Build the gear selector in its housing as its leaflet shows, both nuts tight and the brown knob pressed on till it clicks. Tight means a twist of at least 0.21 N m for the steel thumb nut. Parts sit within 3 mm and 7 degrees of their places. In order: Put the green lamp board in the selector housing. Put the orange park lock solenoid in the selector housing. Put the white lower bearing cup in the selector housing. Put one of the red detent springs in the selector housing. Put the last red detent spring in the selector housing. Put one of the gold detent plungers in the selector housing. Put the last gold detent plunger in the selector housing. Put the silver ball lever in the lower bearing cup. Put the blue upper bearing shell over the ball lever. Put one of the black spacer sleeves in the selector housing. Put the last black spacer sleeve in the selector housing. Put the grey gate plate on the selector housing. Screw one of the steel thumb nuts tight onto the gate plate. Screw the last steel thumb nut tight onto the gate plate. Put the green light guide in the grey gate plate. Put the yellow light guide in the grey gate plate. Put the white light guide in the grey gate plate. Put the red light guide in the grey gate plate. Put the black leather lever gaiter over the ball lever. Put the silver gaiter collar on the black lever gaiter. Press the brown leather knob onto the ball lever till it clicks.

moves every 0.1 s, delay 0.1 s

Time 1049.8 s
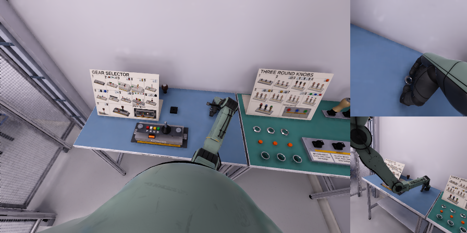C554 R563699407480598506529500596023t522527629i523585630m507553590r486549579e529646298

hold
hold
hold
hold
hold
R499501500t500502500i500498500
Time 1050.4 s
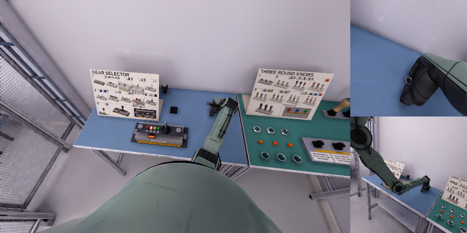C554 R563699407480598506528500596022t522528629i523585630m507553590r486549579e529646298

R499502500t500505500i500495500
hold
R500502500i501495500
Ri501495500
Ri501495500
Rt500503500i500495500
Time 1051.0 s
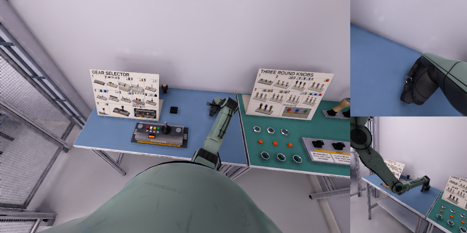C554 R563699407480598506528500596015t522532629i523579630m507553590r486549579e529646298

R500500501t500504500i500495500
R500494501t500499500i500499500
R500484500t500502499i500498498m500500498r500500499
R498470499t500504498i501495497m500499496r500500496
R495459496t500503499i500497499
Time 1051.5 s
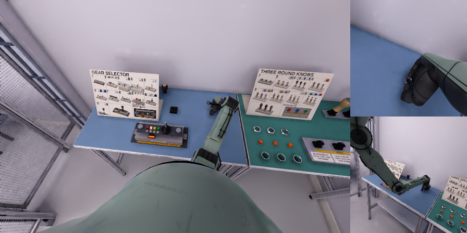C554 R562696406480598506528500596013t522532629i524575631m508553590r486549579e529646297

R486454491500499500500m500500496r500500496
R477455486500497500500m501500496r500500497
R468461480499495500500t500502499i501496498r500500497
R461469476499494501500t500503499i501495498m500500496r500501497
R457476473499494501500i501495497m500500496r500501497
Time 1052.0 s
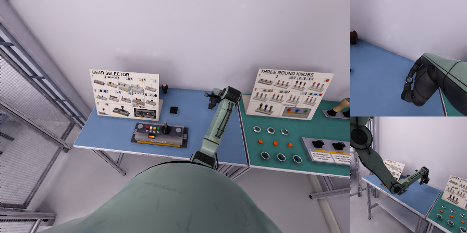C554 R553673400481598506525499597011t522534628i524575631m508552583r486549573e525649295

R455481471499493501500t500504498i501494497r500501497
R454485470499493501500m500500496r500501497
R453487471499493501500t500506498i501492498m500501497
R452489471499494501500r500501498
R453491470498494501500
